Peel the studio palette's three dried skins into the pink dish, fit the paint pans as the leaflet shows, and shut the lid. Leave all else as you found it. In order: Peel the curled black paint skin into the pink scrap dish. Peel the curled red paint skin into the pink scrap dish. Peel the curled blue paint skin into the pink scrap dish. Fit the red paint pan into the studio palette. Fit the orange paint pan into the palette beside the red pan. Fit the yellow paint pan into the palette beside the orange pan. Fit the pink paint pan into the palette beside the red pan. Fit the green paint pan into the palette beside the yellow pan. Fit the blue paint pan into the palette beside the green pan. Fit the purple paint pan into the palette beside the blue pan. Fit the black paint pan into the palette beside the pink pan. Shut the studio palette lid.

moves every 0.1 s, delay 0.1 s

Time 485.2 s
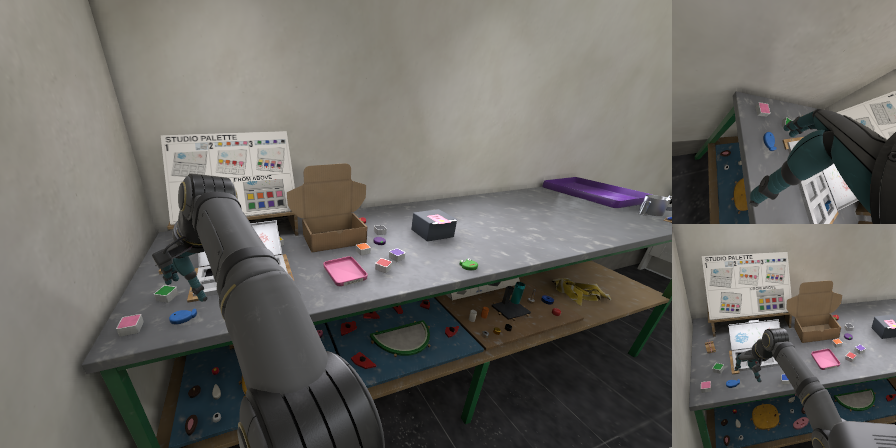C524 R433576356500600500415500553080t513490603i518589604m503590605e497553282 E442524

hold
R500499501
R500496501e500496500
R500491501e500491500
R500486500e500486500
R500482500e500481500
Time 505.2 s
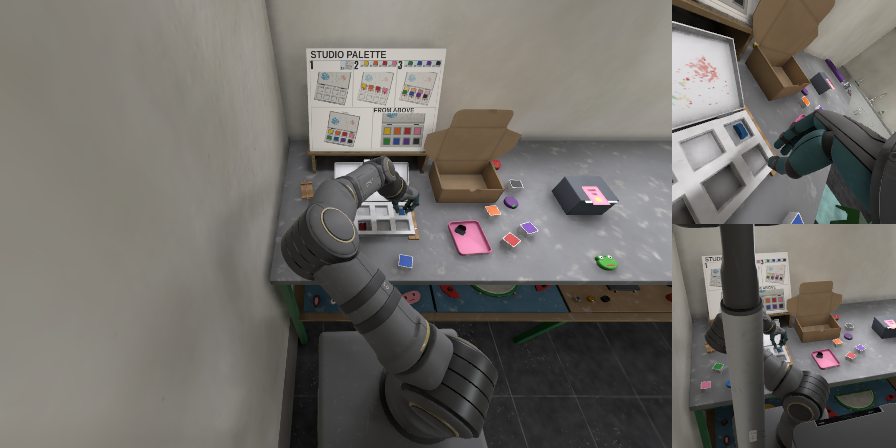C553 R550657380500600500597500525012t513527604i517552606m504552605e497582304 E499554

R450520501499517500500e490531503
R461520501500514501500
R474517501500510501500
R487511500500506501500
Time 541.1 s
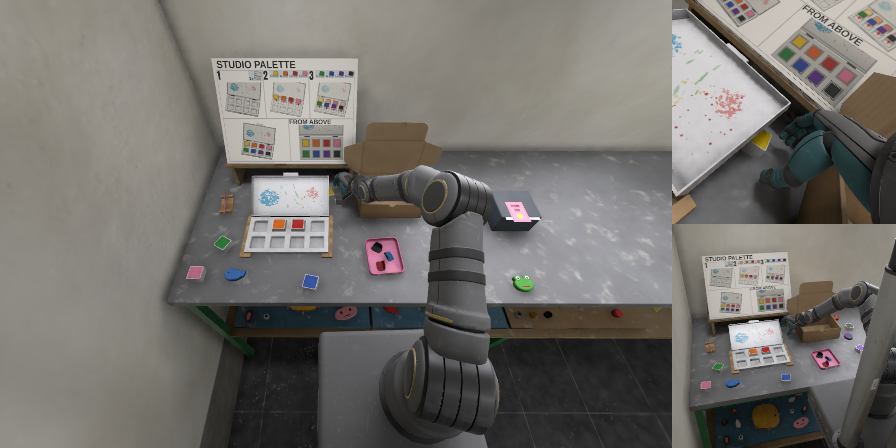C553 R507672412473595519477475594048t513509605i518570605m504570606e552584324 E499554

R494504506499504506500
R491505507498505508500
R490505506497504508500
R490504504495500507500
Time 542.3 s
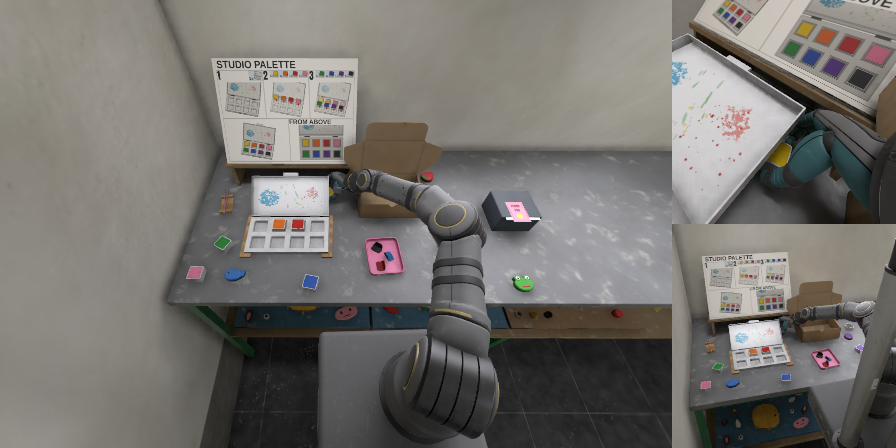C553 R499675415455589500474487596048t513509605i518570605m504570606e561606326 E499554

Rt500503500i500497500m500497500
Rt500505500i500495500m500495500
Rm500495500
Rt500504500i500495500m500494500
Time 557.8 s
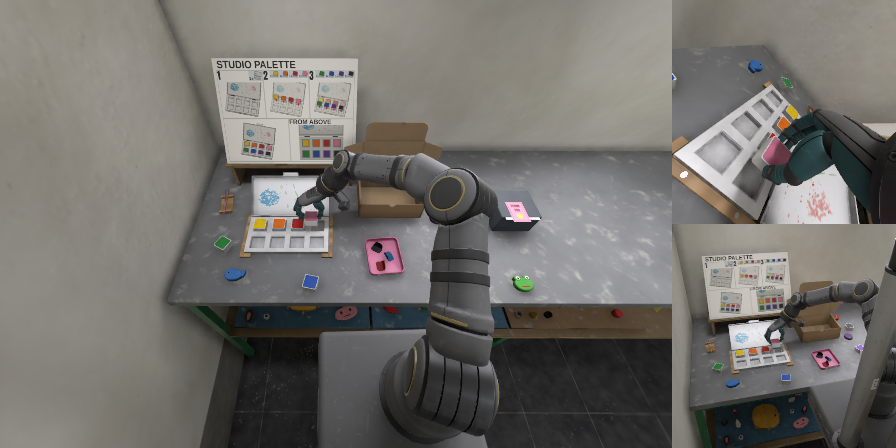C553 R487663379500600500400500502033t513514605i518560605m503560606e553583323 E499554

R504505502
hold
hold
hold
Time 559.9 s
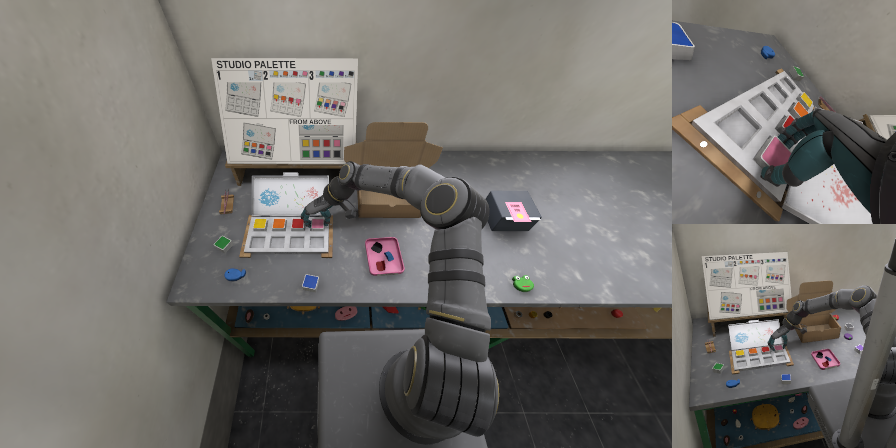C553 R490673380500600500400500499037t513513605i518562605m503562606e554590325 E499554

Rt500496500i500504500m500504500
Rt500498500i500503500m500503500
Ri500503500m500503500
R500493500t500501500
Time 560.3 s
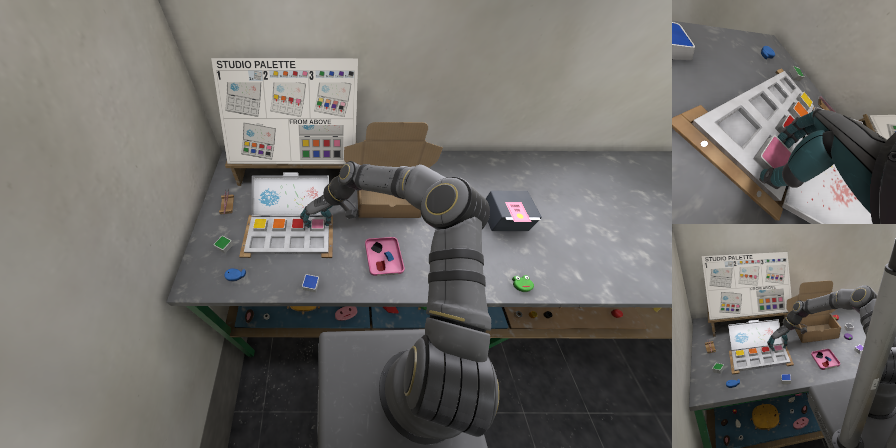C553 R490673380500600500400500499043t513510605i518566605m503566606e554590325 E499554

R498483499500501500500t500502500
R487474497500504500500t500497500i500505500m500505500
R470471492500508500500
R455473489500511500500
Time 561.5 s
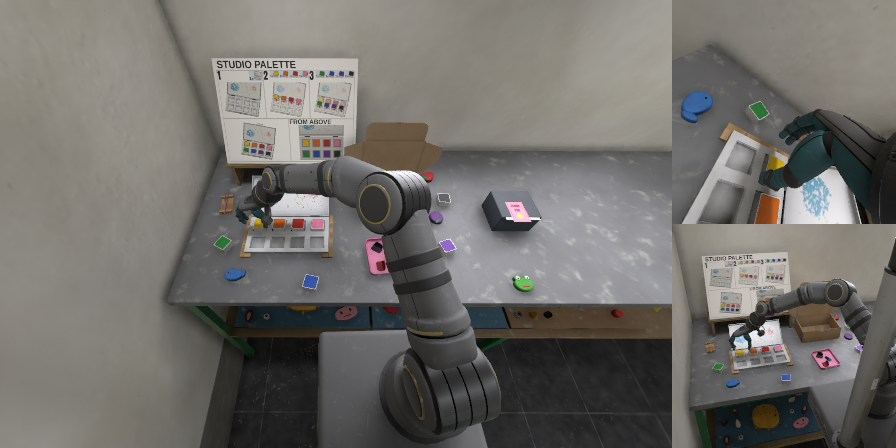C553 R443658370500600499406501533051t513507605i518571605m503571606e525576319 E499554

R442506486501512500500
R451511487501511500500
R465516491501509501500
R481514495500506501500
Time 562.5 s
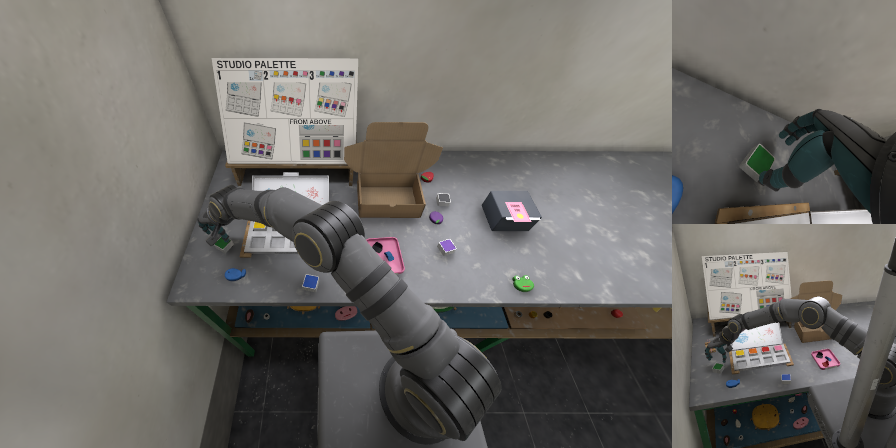C553 R419664364500600499414500550051t513507605i518571605m503571606e501586310 E499554

R502499501
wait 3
R501507500t500501500m500499500
R501515500i500499500
R500520500
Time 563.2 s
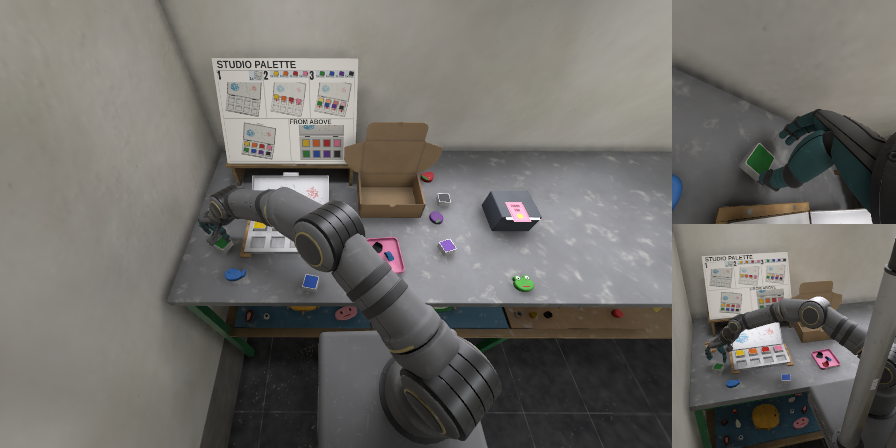C553 R419665365500600499414500550051t513508605i518571605m503571606e501587311 E499554

R500520500
R501517500
R501514500501500500500
R501509500
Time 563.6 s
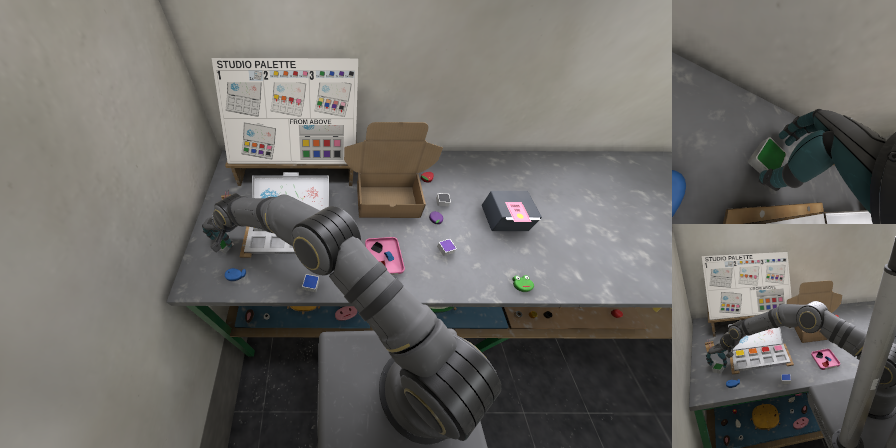C553 R419672365500600499414500550050t513508605i518571605m503571606e500591311 E499554

hold
R501500500
Rt500503500i500497500m500497500
Rt500505500i500495500m500495500
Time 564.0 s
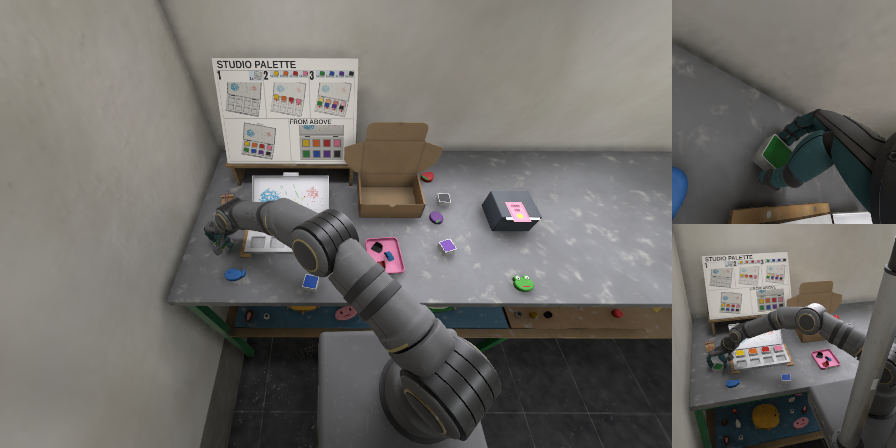C553 R419674365500600500414500550050t513508605i518571605m503571606e499592311 E499554

Rm500494500
Rt500504500i500495500m500494500
Rt500504500i500495500m500494500
Rt500504500i500495500m500494500
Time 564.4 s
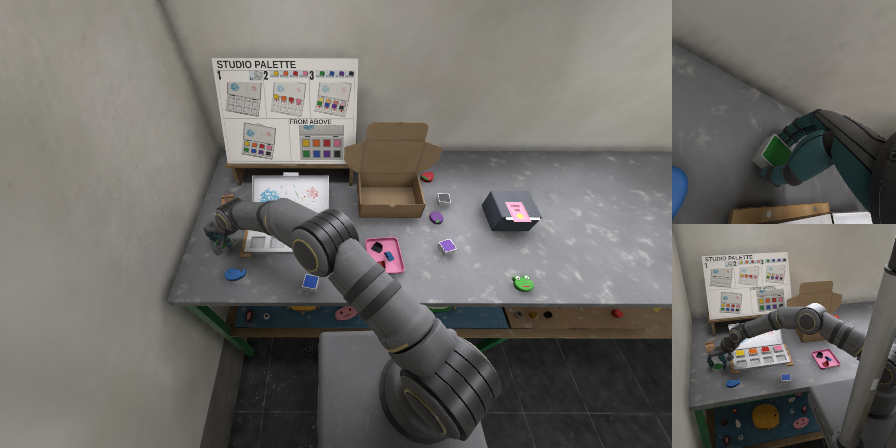C553 R419674364500600500414500550038t513513605i518565606m503564606e499592311 E499554

Rt499500500i500494500m500496499
Rt500501500i500499500m500498499
Rt500509499i499496499m500497499
Rt501517497i499493498m500496499
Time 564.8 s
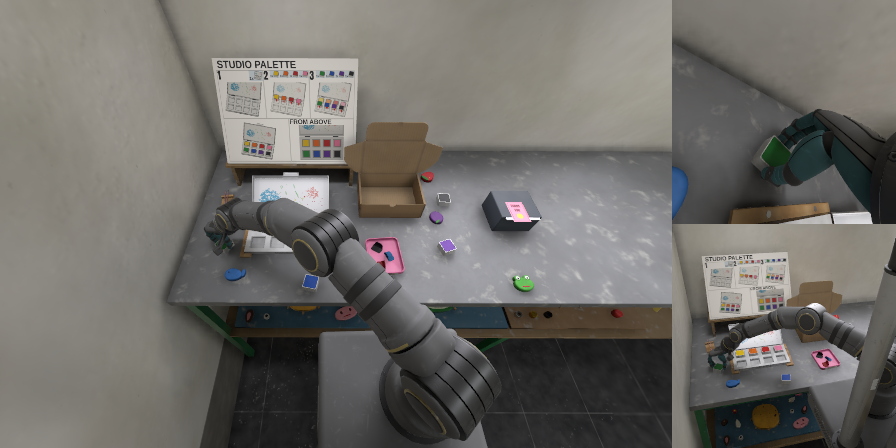C553 R419674365500600500414500550036t513512605i518561606m503561606e499592311 E499554

Rt501520495i499490497m500494498
Rt501518496
Rt501519496i500488498m500492498
Rt501518496
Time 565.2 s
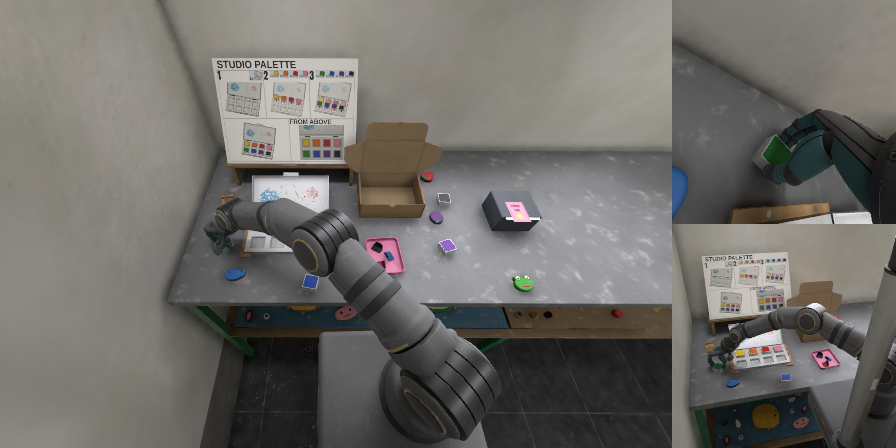C553 R419674364500600500414500550033t513515604i517561605m503561605e499592311 E499554

hold
hold
R503489500500497500500
R506478500500494500500
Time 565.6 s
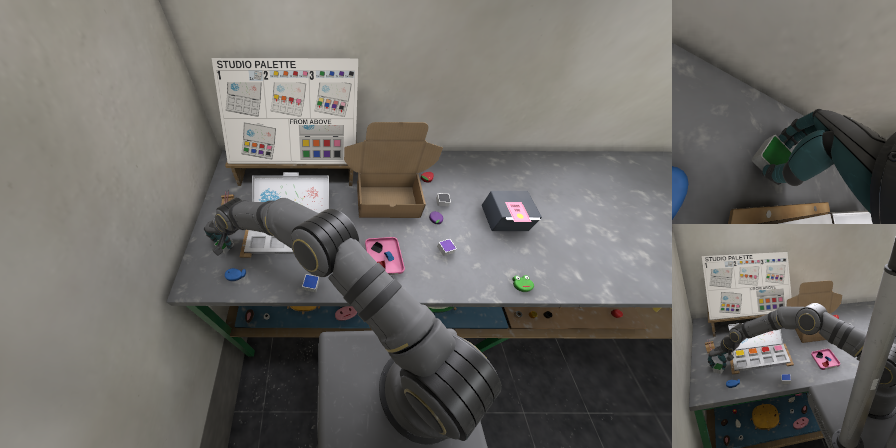C553 R419674364500600500413500550033t513515604i518561606m503561606e499592311 E499554

R516470502500489500500
R527469502499484500500
R536474503499480500500
R542481503499479500500
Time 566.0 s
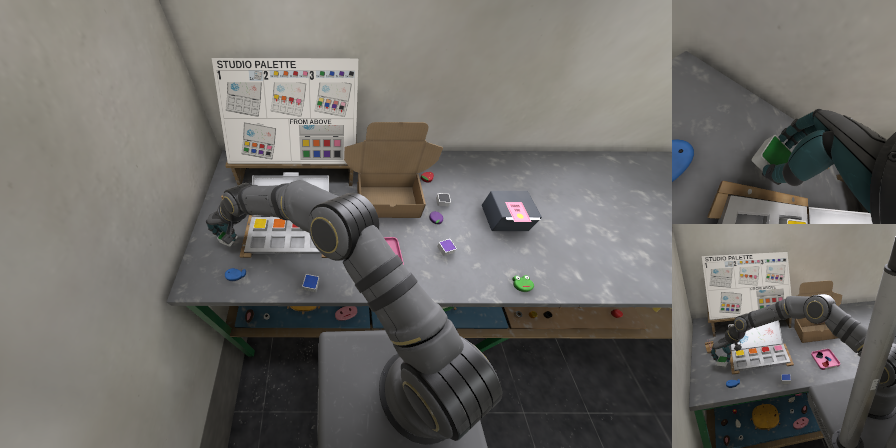C553 R428663365500600500405500533033t513515604i518561606m503561606e511584316 E499554

R544493504500479500500
R543503504500480500500
R532512502499483500500
R520515501499487500500
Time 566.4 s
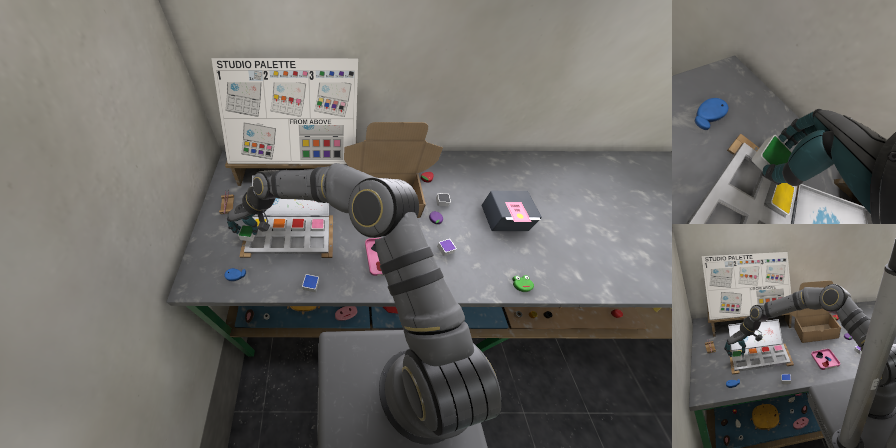C553 R442662366500600500401500510033t513515604i518561606m503561606e522582321 E499554

R509511500
R504505500500497500500
R501500500
hold
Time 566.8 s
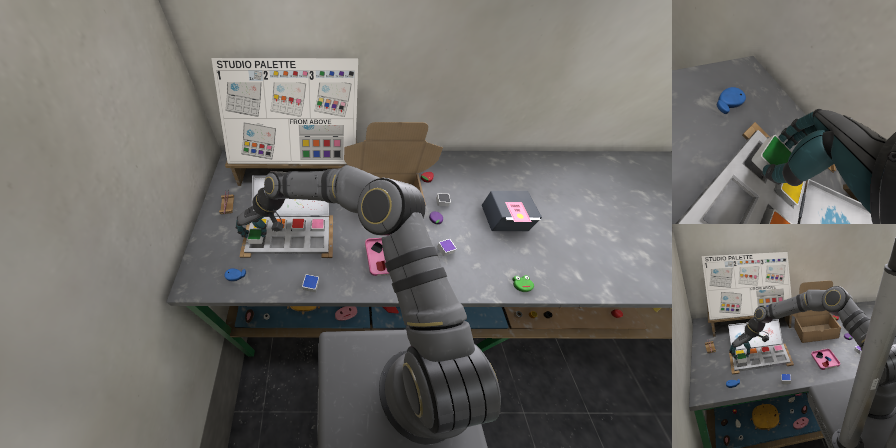C553 R445666366500600500400500501033t513515604i518561606m503561606e526586324 E499554

hold
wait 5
R500506499500499500500
R500513499500497500500t500518496i500488497m501492498
R500515500
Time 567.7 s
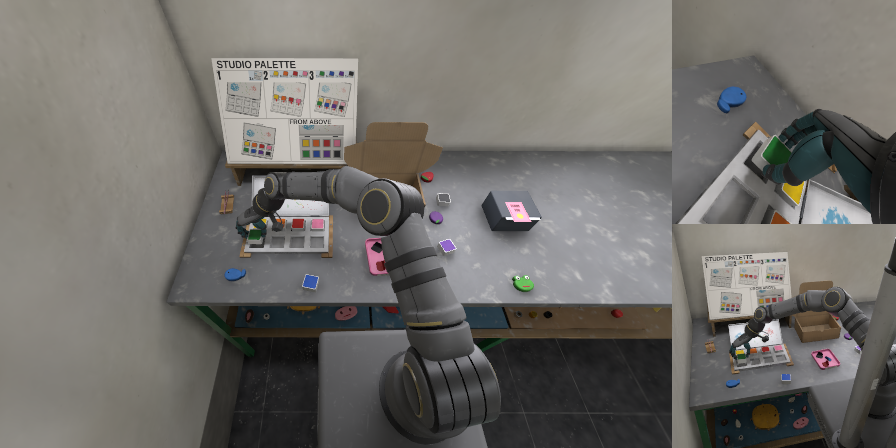C553 R445667366500600500400500500033t513515604i518561606m503561606e526587324 E499554

R500512500
R501510500
R501509500t500514497i499491498m500494498
R502505500t500505499i500497499m500498499
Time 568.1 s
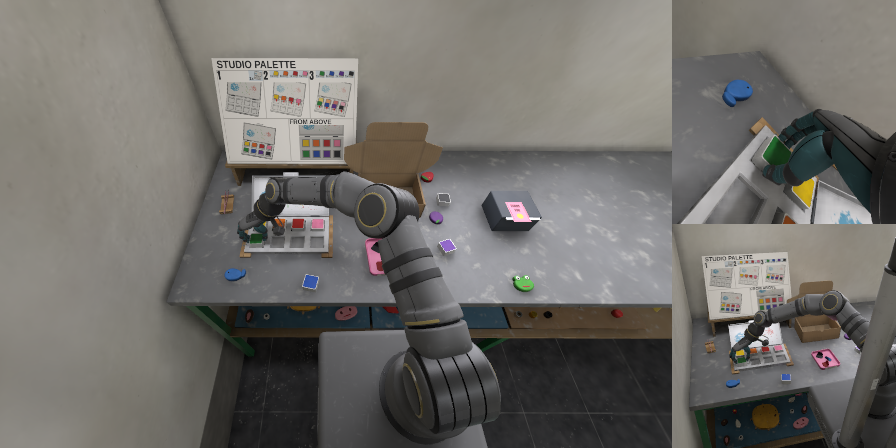C553 R444672366500600500400500499033t512515604i518561605m504561606e525591325 E499554

R503501500t500499500i500501500m500501500
Rt500499500i500501500
Rt500498500i500502500m500502500
Rt500498500i500502500m500502500
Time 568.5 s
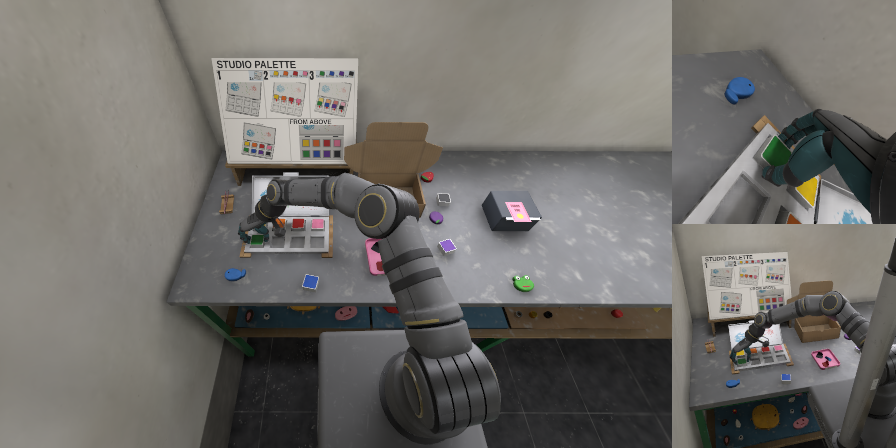C553 R445673366500600500400500498037t513513604i518563606m503563606e525591325 E499554

Rt500496500i500503500m500504500
Rt500498500m500503500
R501497500i500503500m500503500
R501489499t500501500i500501500
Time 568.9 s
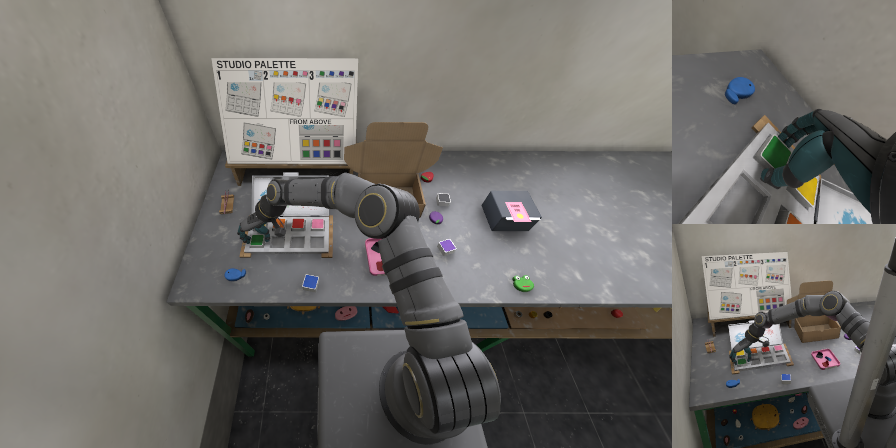C553 R445673366500600500400500498043t512511604i518566605m503566606e525591325 E499554

R504480497500501500500t500499500i500503500m500503499
R515473489500503500500t500496500i500505500m500505499
R527472480500505501500
R538476472500506501500m500502500
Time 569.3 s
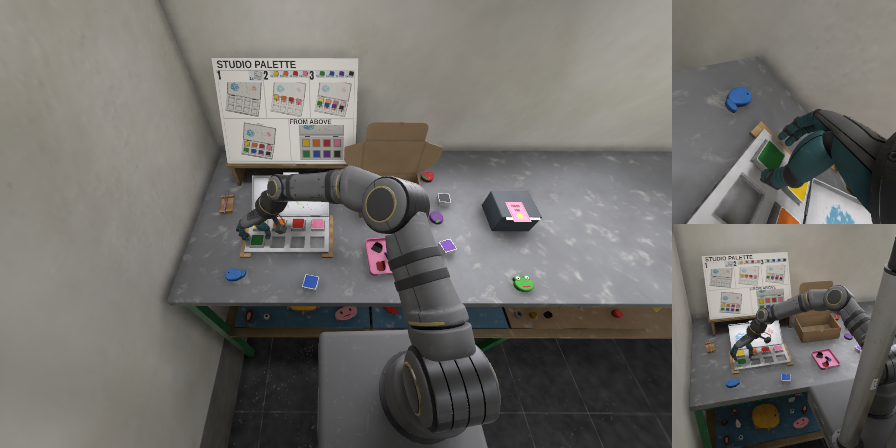C553 R448666363500600500400500501048t512509604i518570606m503570605e528586324 E499554

R542482467499507500500
R544487465499507499500
R544491465499507499500
R545495465500507500500
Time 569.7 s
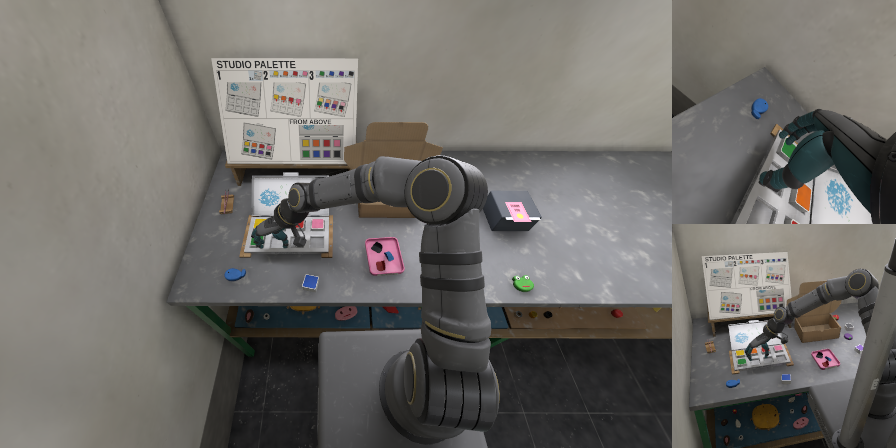C553 R463659351500600500400500510052t512507604i518572605m503571605e541569317 E499554

R545499465500507500500
R544503466499507500500
R541507468499506500500
R531511476499505500500
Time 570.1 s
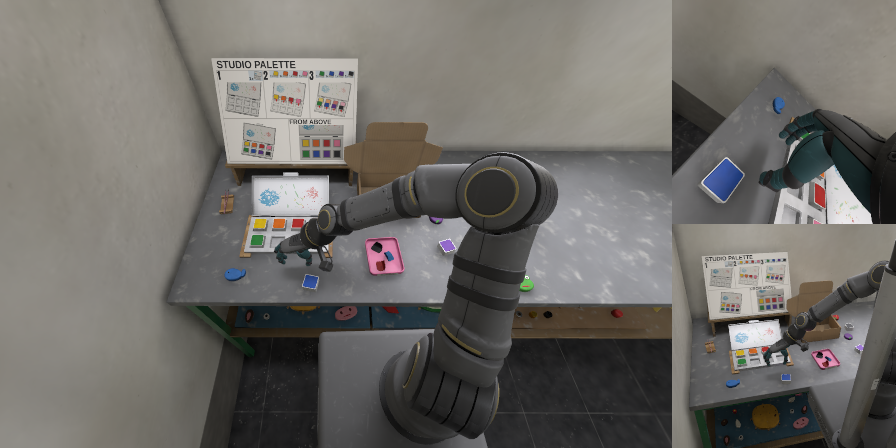C553 R479660338500600501402500519052t512507604i518572605m503571605e554560307 E499554

R520513484
R509509493499502500500
R504504498
hold
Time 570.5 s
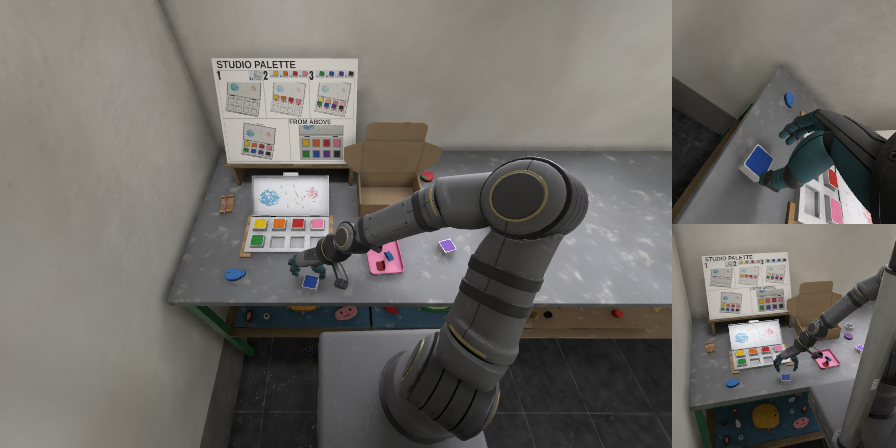C553 R486663332500600500403500523052t512507604i518572605m503571605e560560304 E499554

hold
hold
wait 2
R500508500500499500500t500501500i500499500m500499500
R500516499
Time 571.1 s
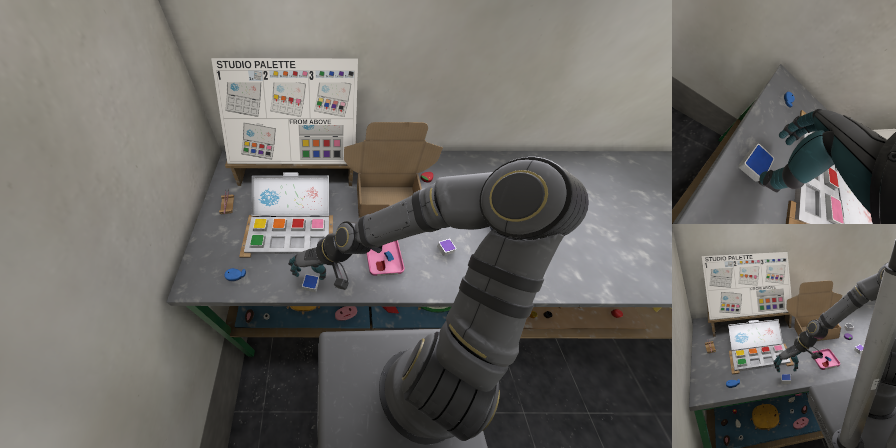C553 R486664332500600500403500523052t512507604i518572605m503571605e560560304 E499554

R501520499
R501519500
R501517500
R500515500
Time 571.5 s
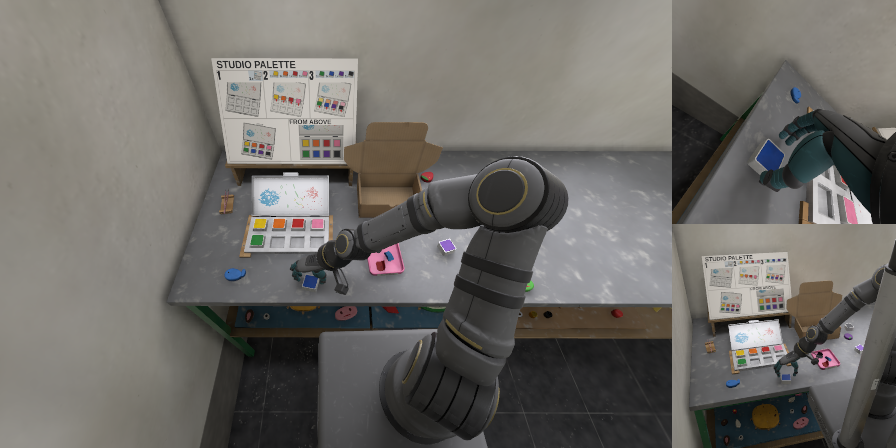C553 R486671332500600500403500523050t512508604i518571605m503571605e560564309 E499554

R500509500
hold
hold
Rt500503500i500497500m500497500
Rt500505500i500495500m500495500
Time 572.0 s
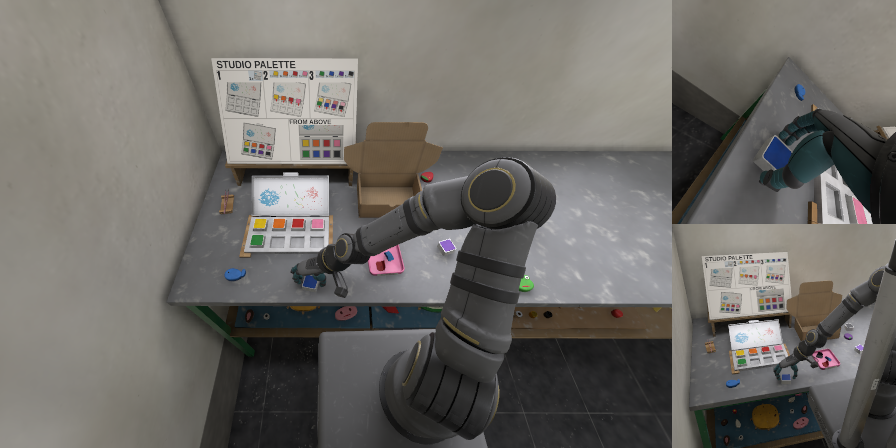C553 R486674332500600500403500523050t512508604i518571605m503571605e559567312 E499554

Rt500505500m500495500
Rt500505500i500495500m500495500
Rt500504500i500495500m500495500
Rt500504500i500494500m500495500
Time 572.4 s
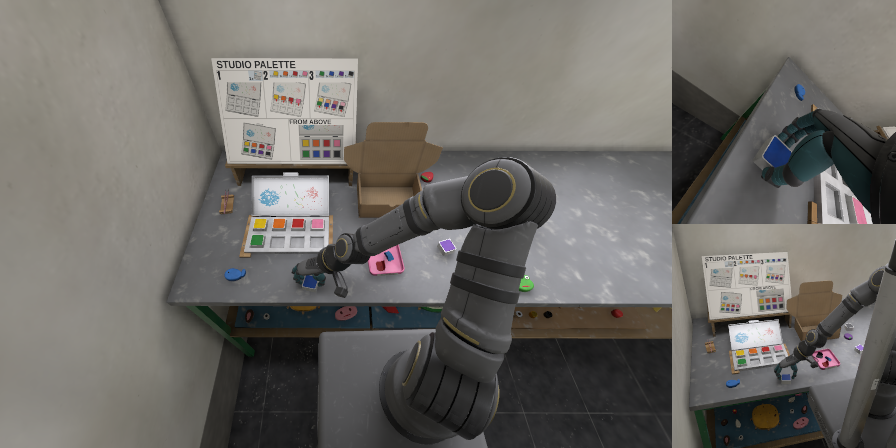C553 R486674332500600500403500523039t513513604i518565606m503565605e559567312 E499554

Rt500504500i500494500m500495500
Rt500503500i500498500m500499500
Rt501510499i499495499m500498499
Rt501517497i499491498m500496499
Rt501519496i499489497m500495498
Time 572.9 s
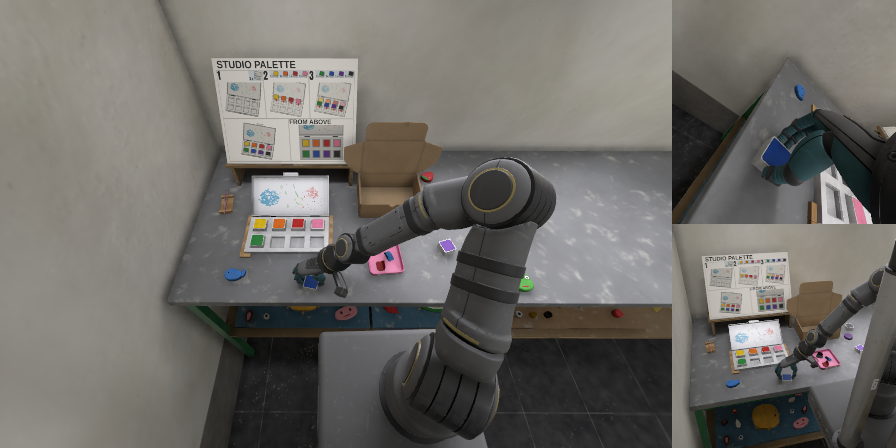C553 R486674332500600500403500523035t513514605i518562606m503562606e559567311 E499554

Rt501519496i500487497m500492498
hold
hold
R500490502500499500500
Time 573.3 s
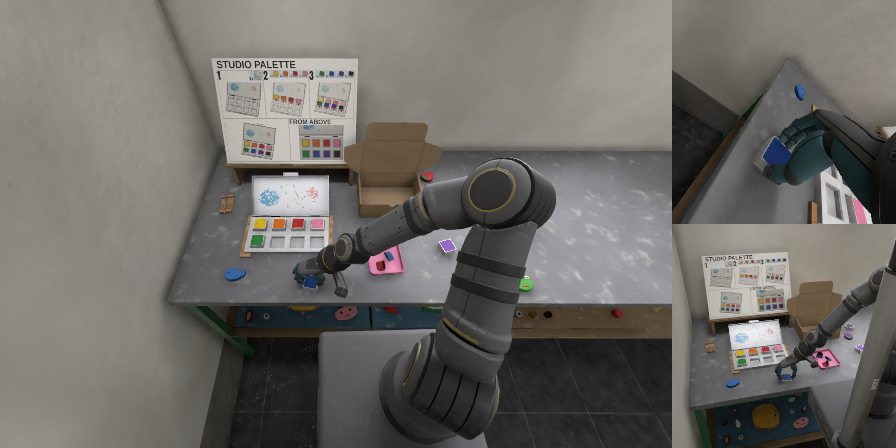C553 R486674332500600500403500523033t512515605i518561605m503561605e559567311 E499554

R497479505500498500500
R488470516500496500500
R479468527500494500500
R472473536500493500500
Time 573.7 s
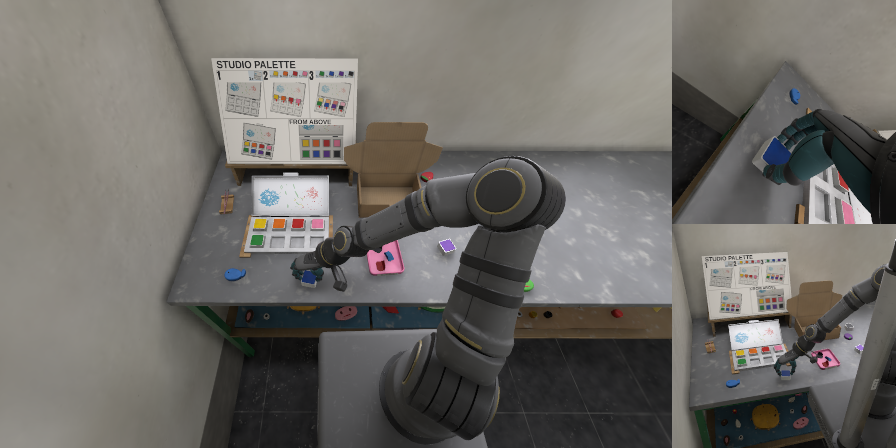C553 R484668334500600500402500520033t512515605i518561605m503561605e559564309 E499554

R468480540500493500500
R466489543500493500500
R465496544501493500500
R466505543501494500500
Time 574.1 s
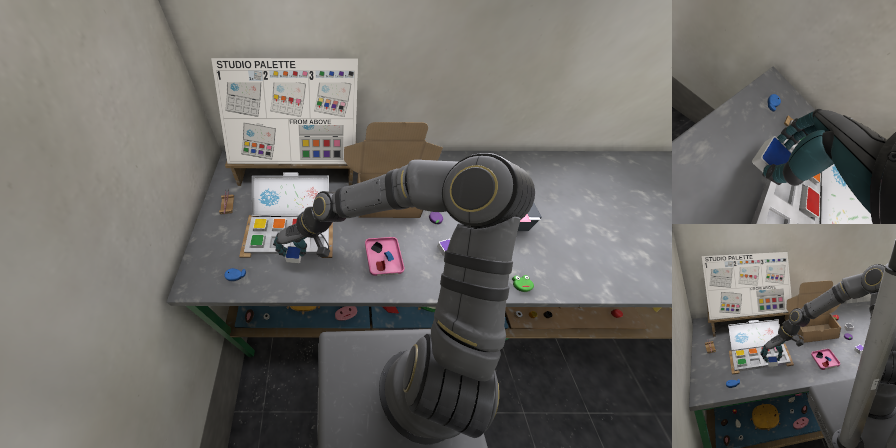C553 R473660349500600500401500511033t512515605i518561605m503561605e551566313 E499554

R468511540501494500500
R477515530501495501500
R486516519501496501500
R494511509
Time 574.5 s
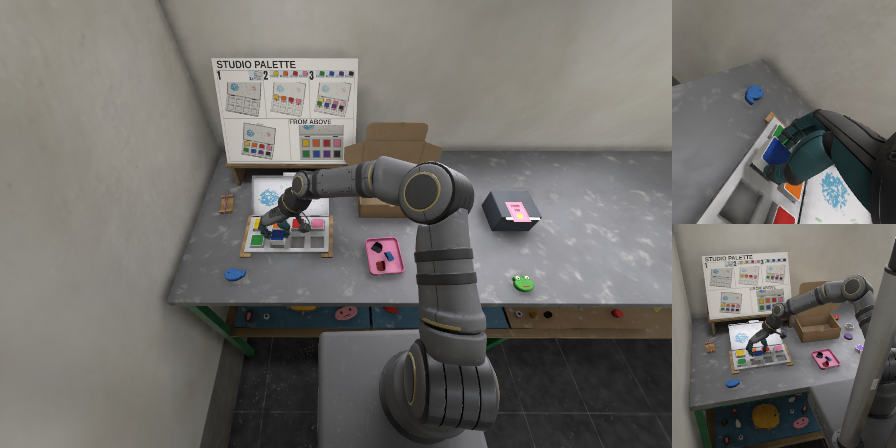C553 R461663363501600500400501503033t512515605i518561605m503561605e540578322 E499554

hold
hold
R501499500
hold
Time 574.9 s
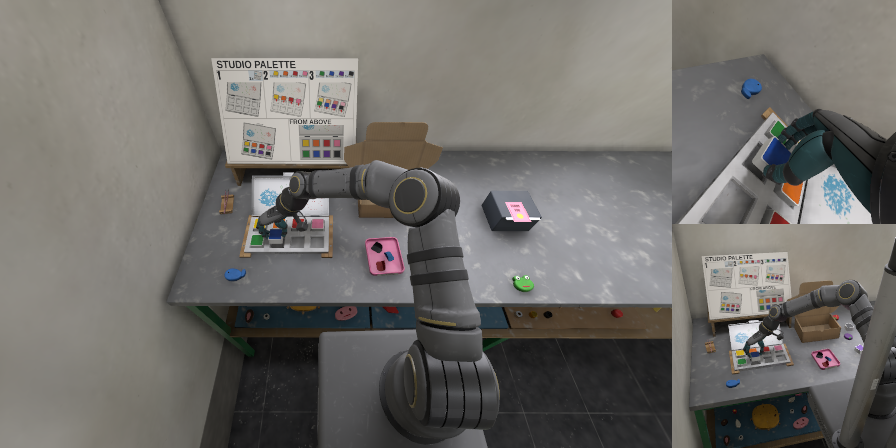C553 R460666366500600500400500501033t512515605i518561605m503561605e539582324 E499554

R501500500
R500506500
R499512499500499500500
R499514499
R500512500
